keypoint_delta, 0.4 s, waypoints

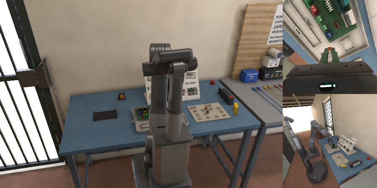R 169 866 1201, 1 100 0, 29 0 96, 12. Base. Camera 1771, -2 53 85, 100 3 0

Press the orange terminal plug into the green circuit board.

R356501494511501510491501489 B500500500
